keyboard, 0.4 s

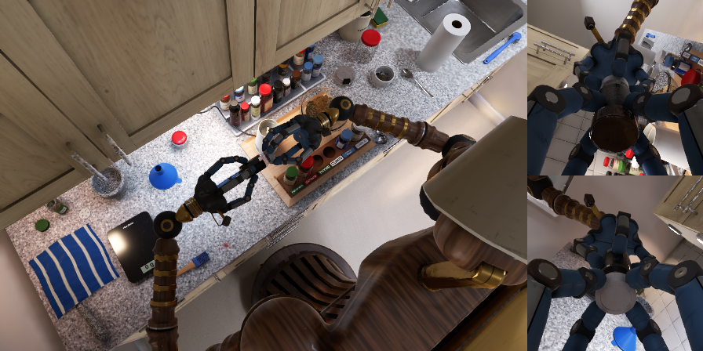R 61 1000 425, -81 0 -59, -58 17 79, 36, tips 0 -27 177, 28 1 177, 0 29 178, -28 0 178. L -14 1001 371, 80 0 60, 55 37 -75, 38, tips 0 27 178, 28 1 179, 0 -30 179, -29 -1 179. Base. Camera 1333, 3 94 34, 100 -3 0

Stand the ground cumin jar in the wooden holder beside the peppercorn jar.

R> w1 k27 l20 x15 L> f1 w1 i28 j20 x15
